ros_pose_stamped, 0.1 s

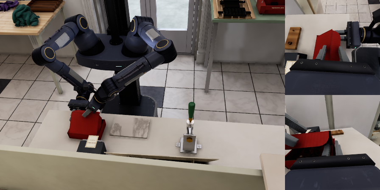R 562 -109 822, 100 -2 -9, -2 -100 -2, 14. L 547 -28 876, 9 -67 -74, -99 1 -13, 40. Base. Camera 1373 472 1835, -70 -17 -69, -16 98 -7
right_pose: {position: {x: 0.5624, y: -0.1089, z: 0.8221}, orientation: {x: 0.738, y: -0.013, z: 0.674, w: 0.001}}
right_gripper: {position: 0.0143}
left_pose: {position: {x: 0.5466, y: -0.0283, z: 0.8758}, orientation: {x: 0.640, y: -0.678, z: 0.293, w: 0.212}}
left_gripper: {position: 0.0405}
base: {forward: 0.0000, left: 0.0000, turn_left: 0.000}

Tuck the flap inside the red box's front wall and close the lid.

right_pose: {position: {x: 0.5407, y: -0.1089, z: 0.8243}, orientation: {x: 0.738, y: -0.013, z: 0.674, w: 0.001}}
left_pose: {position: {x: 0.5466, y: -0.0283, z: 0.8756}, orientation: {x: 0.640, y: -0.678, z: 0.293, w: 0.212}}
base: {forward: 0.0000, left: -0.0001, turn_left: 0.000}
